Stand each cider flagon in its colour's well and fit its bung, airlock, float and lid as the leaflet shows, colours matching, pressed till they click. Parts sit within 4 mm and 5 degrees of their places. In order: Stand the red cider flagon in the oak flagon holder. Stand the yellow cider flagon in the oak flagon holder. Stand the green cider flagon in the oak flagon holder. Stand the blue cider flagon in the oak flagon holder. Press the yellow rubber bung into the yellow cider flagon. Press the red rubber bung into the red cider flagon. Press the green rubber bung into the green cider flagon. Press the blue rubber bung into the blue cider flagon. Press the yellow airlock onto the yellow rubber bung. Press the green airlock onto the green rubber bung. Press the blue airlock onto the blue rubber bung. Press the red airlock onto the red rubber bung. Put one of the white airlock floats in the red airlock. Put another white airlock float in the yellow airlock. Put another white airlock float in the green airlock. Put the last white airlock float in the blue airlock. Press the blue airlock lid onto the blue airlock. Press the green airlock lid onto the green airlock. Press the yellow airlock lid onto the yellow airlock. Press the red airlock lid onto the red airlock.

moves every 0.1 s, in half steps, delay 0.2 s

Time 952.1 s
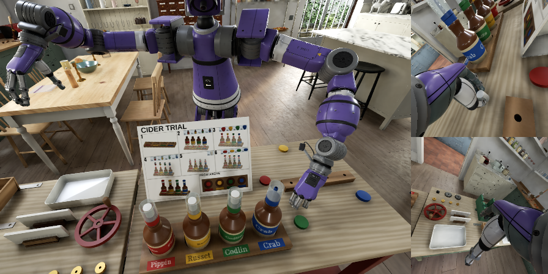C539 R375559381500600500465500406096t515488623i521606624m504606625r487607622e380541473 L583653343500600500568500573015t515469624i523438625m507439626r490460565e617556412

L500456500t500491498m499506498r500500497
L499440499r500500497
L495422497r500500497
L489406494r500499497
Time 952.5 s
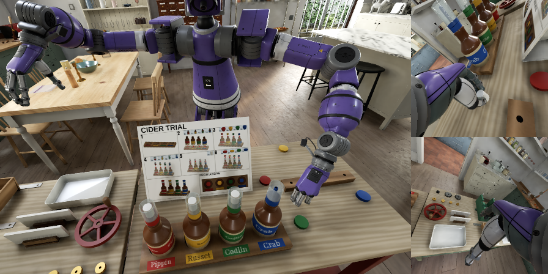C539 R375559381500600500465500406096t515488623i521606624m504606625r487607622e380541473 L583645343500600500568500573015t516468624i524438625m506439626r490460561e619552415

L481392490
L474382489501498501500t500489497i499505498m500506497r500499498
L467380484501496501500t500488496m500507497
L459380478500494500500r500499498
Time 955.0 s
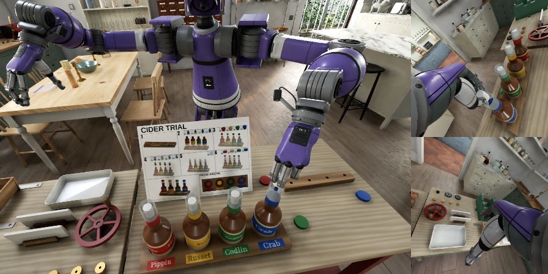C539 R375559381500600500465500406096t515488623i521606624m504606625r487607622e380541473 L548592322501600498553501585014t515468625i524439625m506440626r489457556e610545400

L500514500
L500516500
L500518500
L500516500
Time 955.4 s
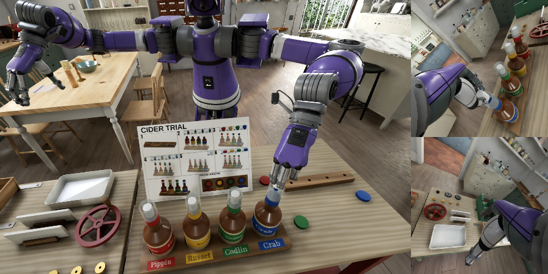C539 R375559381500600500465500406096t515488623i521606624m504606625r487607622e380541473 L548594322502600496553502585014t515468625i524439625m506440626r489457556e610545400

L500516500t500491497i499504499m500505498
L500510500t500497499i500501499m500502499
Lt500501500i500499500m500499500
Lt500501500m500499500
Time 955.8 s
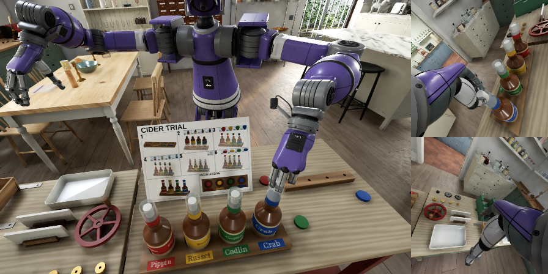C539 R375559381500600500465500406096t515488623i521606624m504606625r487607622e380541473 L548598322502600496553502585014t515468624i524439625m506439626r489457556e610546400

Lt500502500i500498500m500498500
Lt500502500i500497500m500498500
Lt500505500i500494500m500493500r500501502
Lr500501505
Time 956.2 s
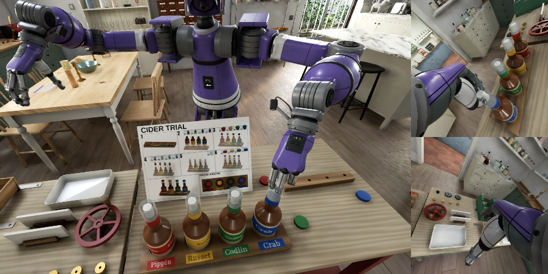C539 R375559381500600500465500406096t515488623i521606624m504606625r487607622e380541473 L548598322502600496553502585019t515471625i524437625m506437626r489457556e610546400

Lr501503506
Lr501502506
L500498500t500502500i500498501m500499500r500501505
L500488500t500503500i500497501m500498500r500500504
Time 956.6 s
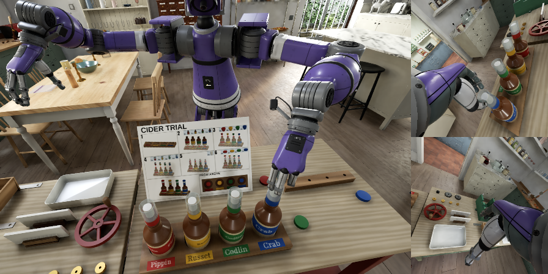C539 R375559381500600500465500406096t515488623i521606624m504606625r487607622e380541473 L548598322502600496553502585029t515475625i524432625m506431626r490460561e610546400

L500476500t500502500i500498500m500498499
L500470500
L504472499t500501500i500499500m500499500
L519488497501496499500t500507500i500493500m500493500
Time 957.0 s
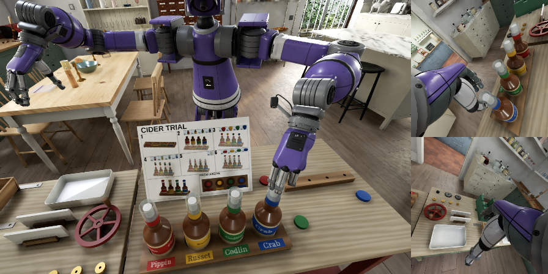C539 R375559381500600500465500406096t515488623i521606624m504606625r487607622e380541473 L548594322502600496553503585033t515477625i524429625m506429625r490460566e610545401

L539504495503492500500t500512500i500488500m500489500
L567520497503484503500m500490500
L591532500501476501500
L606544505501468501500
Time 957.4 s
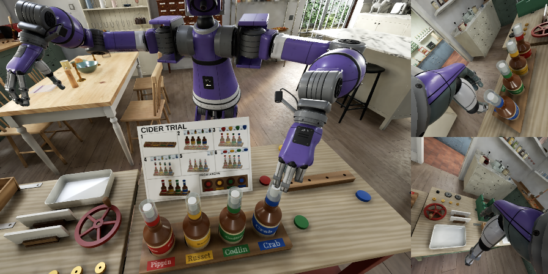C539 R375559381500600500465500406096t515488623i521606624m504606625r487607622e380541473 L554593322502600497549502587051t515486625i524420625m506420625r490460566e613545404

L617554508501464501500
L618560513501462501500
L615562518501462501500
L612564527500462500500
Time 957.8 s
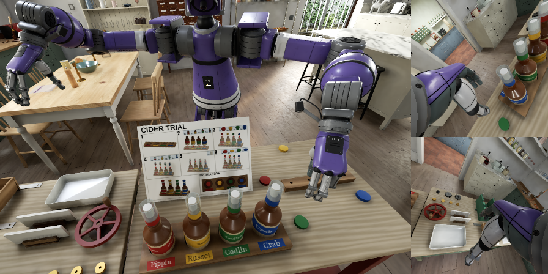C539 R375559381500600500465500406096t515488623i521606624m504606625r487607622e380541473 L576603323501600498528501596057t515489625i524417625m506417625r490460566e619546413

L610566531500462500500
L607568533500464500500
L604568536500466500500
L602568540500468500500
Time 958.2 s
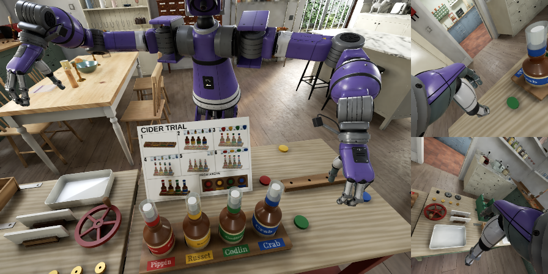C539 R375559381500600500465500406096t515488623i521606624m504606625r487607622e380541473 L600616329501600499500501600057t515489625i524417625m506417625r490460566e623545422

L604566544500468500500
L603564547500472500500
L602562549500474500500
L598558547500478500500
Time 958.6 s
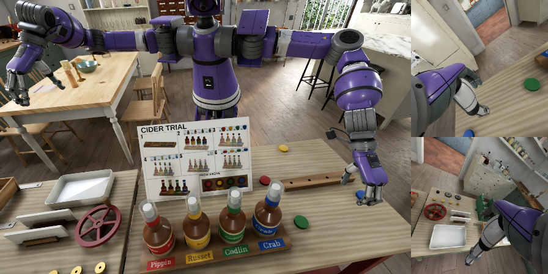C539 R375559381500600500465500406096t515488623i521606624m504606625r487607622e380541473 L622631337500600499477501597057t515489625i524417625m506417625r490460566e624544426

L589554544500484500500
L577544539500488500500
L565534531500492500500
L547524523
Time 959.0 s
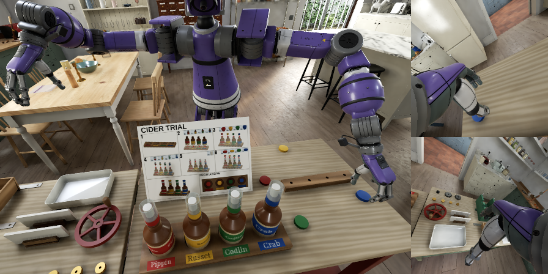C539 R375559381500600500465500406096t515488623i521606624m504606625r487607622e380541473 L642643347500600500463500593057t515489625i524417625m506417625r490460566e624546425

L532516515
L517508507
hold
hold
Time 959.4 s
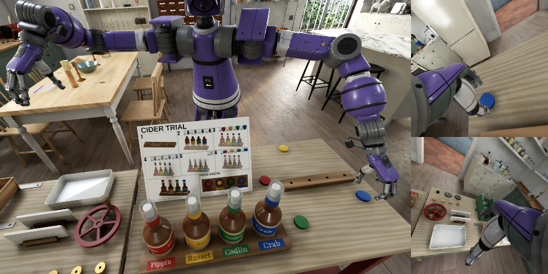C539 R375559381500600500465500406096t515488623i521606624m504606625r487607622e380541473 L650648352500600500461500592057t515489625i524417625m506417625r490460566e624548424

hold
L500508500
L500518500
L500532500
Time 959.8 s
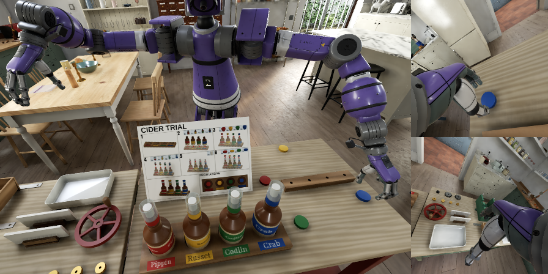C539 R375559381500600500465500406096t515488623i521606624m504606625r487607622e380541473 L651648352500600500461500592057t515489625i524417625m506417625r490460566e623548424

L500540497
L500536500
L501526499t500497500i500503500m500503500
L501514499t500495500i500502500m500502500
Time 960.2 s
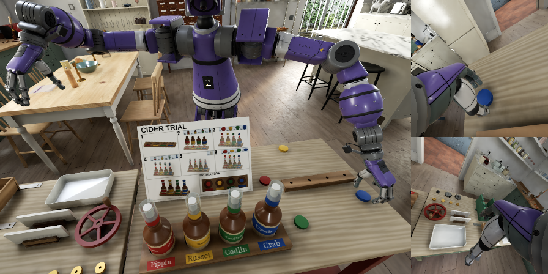C539 R375559381500600500465500406096t515488623i521606624m504606625r487607622e380541473 L651655352500600500461500592057t515489625i524417625m506417625r490460566e621553420

L501510499t501489499i499504500m500504499r500499498
Lt500496500i500504500m500504500r500500501
Lt500496500i500505500m500505500r500500501
Lt499497500i500505500m500504500
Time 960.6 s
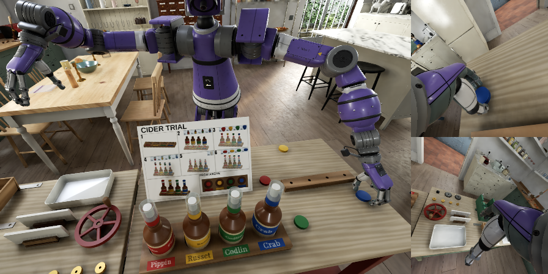C539 R375559381500600500465500406096t515488623i521606624m504606625r487607622e380541473 L651658352500600500461500592045t516481624i524421625m506421625r490459565e621555419

Li500505500m500505500
L500500500t500501500i500501500m501500500
Lt501493499i500503500m500503500r500500499
Lt502484497i499506499m500506498r500500497
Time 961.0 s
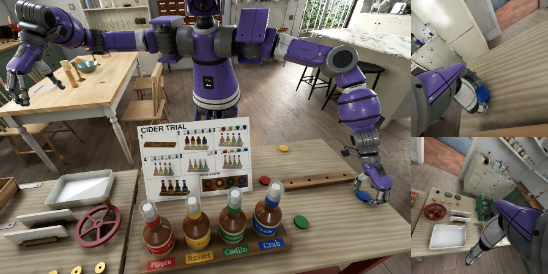C539 R375559381500600500465500406096t515488623i521606624m504606625r487607622e380541473 L651658352500600500461500592042t515482624i524425626m506425625r490460566e621555419

L500498500t502479495i499509498m499509497
L500488500r500500497
L499474501t501480496i499511498m500510498r500500497
L490458495r500500497
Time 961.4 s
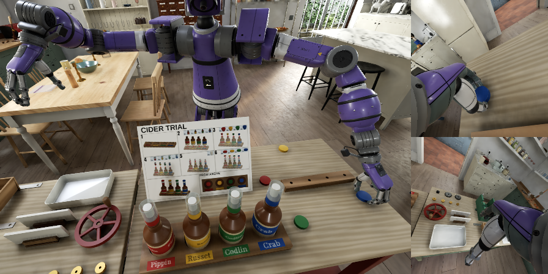C539 R375559381500600500465500406096t515488623i521606624m504606625r487607622e380541473 L651657352500600500461500592038t515479624i524425625m506425625r490460563e621554419

L477446489r500500497
L453438480500502500500m500510497r500499497
L435432472500504500500
L415426468500506500500t502480495r500499497
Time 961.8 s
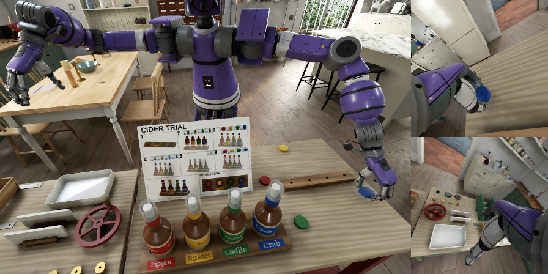C539 R375559381500600500465500406096t515488623i521606624m504606625r487607622e380541473 L646646350500600500461500592038t515479624i524426625m506426625r490459559e624547424

L404424467
L400424471501504501500
L398424473501504501500r500499499
L395424475
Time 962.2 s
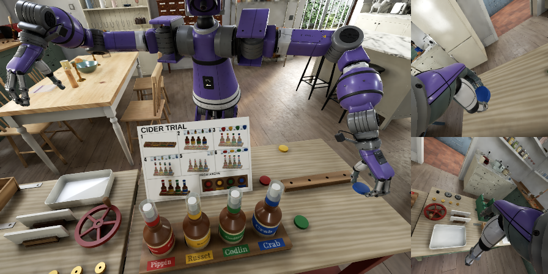C539 R375559381500600500465500406096t515488623i521606624m504606625r487607622e380541473 L627630343500600500464500593038t515479624i524426625m506426625r490458556e625542429

L394424477
L391426476
L394430479
L389434478
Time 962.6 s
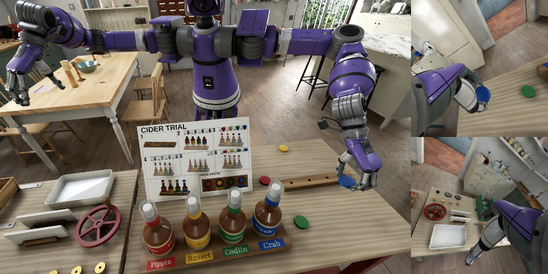C539 R375559381500600500465500406096t515488623i521606624m504606625r487607622e380541473 L605614338500600500465500594038t515479624i524426625m506426625r490457556e625541427

L385434476
L387444475
L385450473
L381460469500502500500e446524415
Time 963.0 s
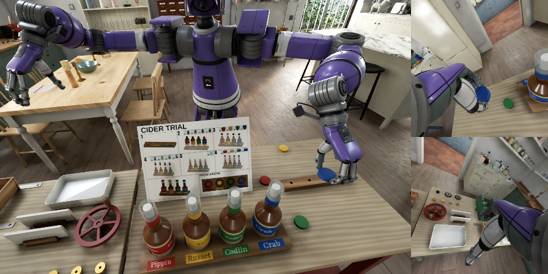C539 R375559381500600500465500406096t515488623i521606624m504606625r487607622e380541473 L581601333500600500465500594038t515479624i524426625m506426625r490457556e620546416

L384468466e440514414
L397482465500502500500e437514423
L414494469
L438498475500502500500
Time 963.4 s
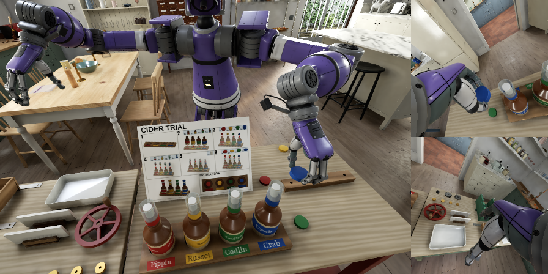C539 R375560381500600501465501406096t515488623i521606624m504606625r487607622e380541473 L558594326500600500466500594038t515479624i524426625m506426625r490457556e608550398

L457504482
L481510490
L495514497
L500512500
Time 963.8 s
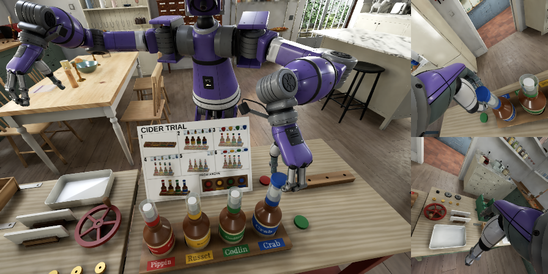C539 R375559381500600500465500406096t515488623i521606624m504606625r487607622e380540473 L548594322500600500467500594038t515479624i524426625m506426625r490457556e600552391

hold
L500502500
hold
L500502500499500499500
L496506504491500487500
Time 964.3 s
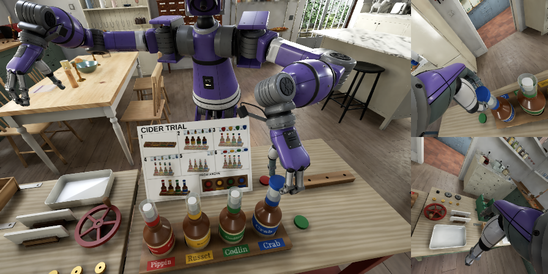C539 R375559381500600500465500406096t515488623i521606624m504606625r487607622e380540473 L548596322500600500467500594038t515479624i524426625m506426625r490457556e600553392

L490510509484500476500
L491512508487500482500
L497510503
L506506498501500501500
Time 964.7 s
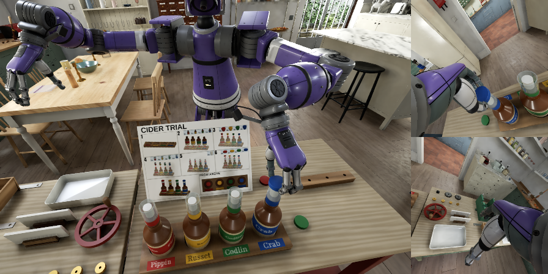C539 R375559381500600500465500406096t515488623i521606624m504606625r487607622e380540473 L547597323510599493468510594038t515479624i524426625m506426625r490457556e598554390

L510504494504500504500
L509504492511500512500
L506504495514500519500
L503506497512500516500
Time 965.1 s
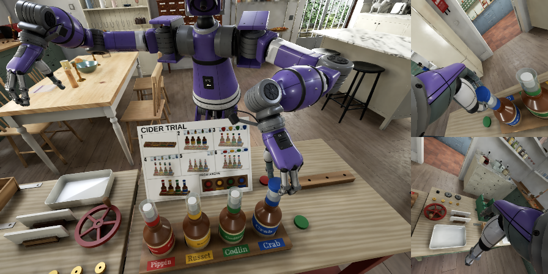C539 R375559381500600500465500406096t515488623i521606624m504606625r487607622e380540473 L548599322509599494467509594038t515479624i524426625m506426625r490457556e599554391

L500508500
hold
L500502500
hold
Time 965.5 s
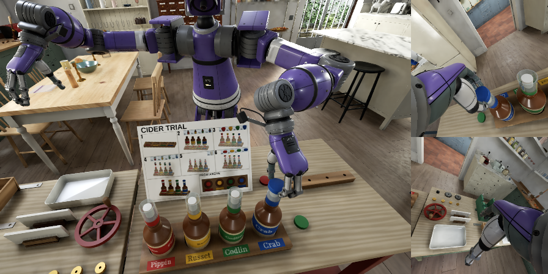C539 R375559381500600500465500406096t515488623i521606624m504606625r487607622e380540473 L548600322500600501467499594038t516479624i524426625m506426625r490457556e600554392

hold
L500508500t503469490i498515497m500514496
L500516500t504460484i497520494m499519493
L500518500t504459483i497521494m499520493
L500522500t504459483i498522494m500521493
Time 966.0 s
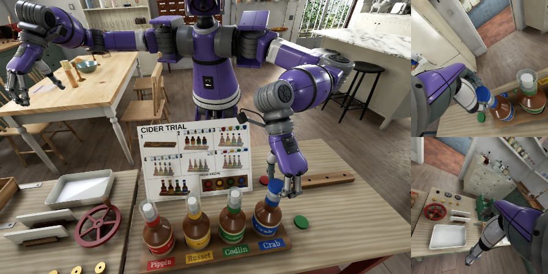C539 R375559381500600500465500406096t515488623i521606624m504606625r487607622e380540473 L548600322500600500467500594037t516479624i524427625m506426625r490457556e600554392

Li498522494r500499500
L503518500
L501512499
L500504500
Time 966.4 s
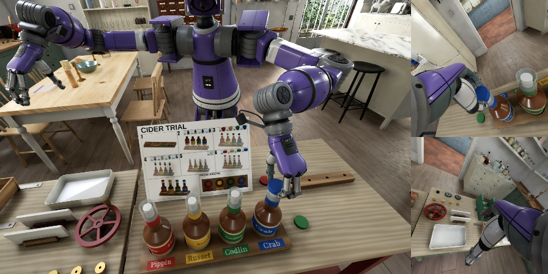C539 R375559382500600500465500406096t515488623i521606624m504606625r487607622e380540473 L548601322500600499467501594037t516479624i525427625m507427624r490457556e600555392

L500500500e501492499
L500496500
hold
hold
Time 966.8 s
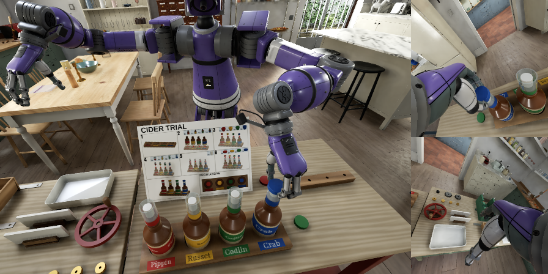C539 R375559381500600500465500406096t515488623i521606624m504606625r487607622e380541473 L548601322500600500467500594037t516479624i525427625m507427625r490457556e600554392

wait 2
L500500500t502477494i498511498m499511497
L500502500t500499500i500501500m500501500
Lt500501500i500499500m500499500
Lt500501500i500498500m501498500
L500504500t500501500i500498500m500498500
